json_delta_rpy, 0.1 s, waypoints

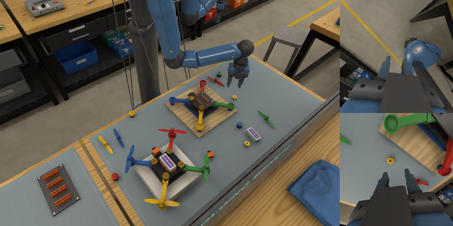R 426 -74 884, 0 0 -100, -96 -27 0, 46. L 191 480 910, 0 0 -100, 18 -98 0, 33. Base. Camera 437 -993 1720, -23 58 -78, 93 38 0

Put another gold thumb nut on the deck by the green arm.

{"right": {"position": {"x": 17.0, "y": -12.5, "z": -11.3}, "rotation": {"roll": 0.1, "pitch": -0.5, "yaw": 14.5}}, "left": {"position": {"x": 0.2, "y": -0.4, "z": 0.1}, "rotation": {"roll": 0.0, "pitch": 0.0, "yaw": 0.1}}, "base": {"forward": 0.4, "left": -0.3, "turn_left": 0.0}}
